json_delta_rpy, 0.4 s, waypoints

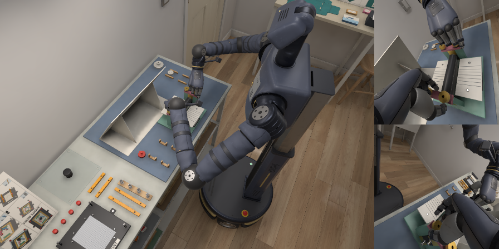R 374 -118 150, 0 0 -100, -18 98 0, 21, tips 12 20 125, 15 69 125, 6 43 74, -10 40 66, -22 40 59. L 450 47 150, 0 0 -100, -43 90 0, 22, tips 17 -19 125, 15 -69 125, 6 -43 74, -10 -40 66, -22 -39 60. Base. Camera 234 812 1194, 12 -56 -82, -97 -25 4

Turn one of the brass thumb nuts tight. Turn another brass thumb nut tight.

{"right": {"position": {"x": 31.7, "y": -18.7, "z": 0.0}, "rotation": {"roll": 0.3, "pitch": 0.2, "yaw": -0.1}, "grip": 0.17, "thumb": {"thumb_x": 3.4, "thumb_y": 4.6, "thumb_z": -0.8}, "index": {"index_x": 0.5, "index_y": 0.0, "index_z": -0.2}, "middle": {"middle_x": -0.3, "middle_y": 0.5, "middle_z": 0.0}, "ring": {"ring_x": 0.0, "ring_y": 0.0, "ring_z": 0.1}, "little": {"little_x": 0.2, "little_y": 0.0, "little_z": 0.0}}, "left": {"position": {"x": -35.5, "y": 9.5, "z": 0.0}, "rotation": {"roll": -0.1, "pitch": 0.0, "yaw": 0.2}, "grip": 0.17, "thumb": {"thumb_x": -1.8, "thumb_y": -5.2, "thumb_z": 0.1}, "index": {"index_x": 0.0, "index_y": 0.5, "index_z": -0.3}, "middle": {"middle_x": -0.1, "middle_y": 0.4, "middle_z": -0.2}, "ring": {"ring_x": 0.0, "ring_y": 0.0, "ring_z": 0.1}, "little": {"little_x": 0.6, "little_y": 0.1, "little_z": 0.2}}, "base": {"forward": 0.0, "left": 0.0, "turn_left": -0.1}}
